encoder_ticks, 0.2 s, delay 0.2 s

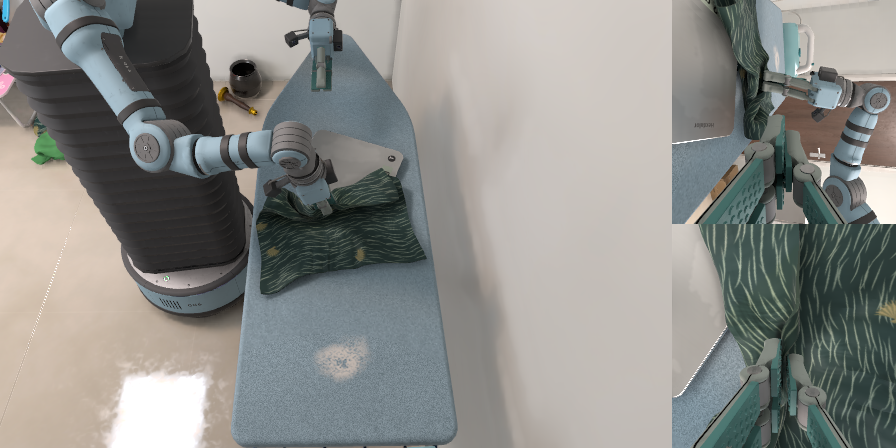R joints 31 47 71 54 -96 -17, 445 -467 942, 24 16 -96, 11 -98 -14, 3. L joints 63 -21 10 71 -74 -15, 472 -200 1031, -14 -97 -22, -7 -21 97, 0. Torso joints 400. Camera 379 -1061 1735, 8 56 -82, 99 -14 1
2404,2584,2850,2660,960,1850,3,2765,1811,2166,2858,1201,1881,0,400

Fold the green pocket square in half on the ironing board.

2510,2582,2621,2598,1010,1689,0,2764,1811,2169,2858,1200,1883,0,400
